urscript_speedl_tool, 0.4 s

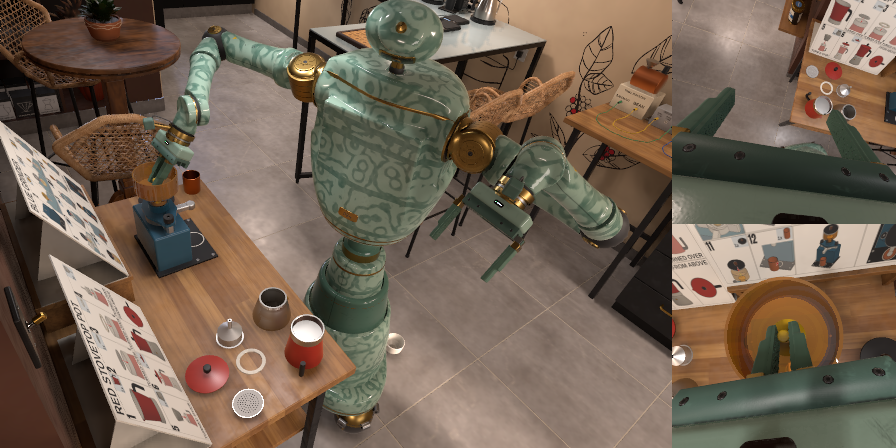R -370 752 1009, -42 82 -39, -69 -1 73, 13. L 301 541 610, -53 75 -40, -64 -4 77, 110. Base. Camera 1005, 9 63 77, 99 -14 0

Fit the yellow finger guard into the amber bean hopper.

speedl(in_tool([-0.001, 0.000, 0.001, 0.00, 0.01, 0.00]), a=5) # right
rq_move(191) # right
speedl(in_tool([0.000, 0.000, 0.000, 0.00, 0.00, 0.00]), a=5) # left
rq_move(0) # left
set_base([0.000, 0.000, 0.000])
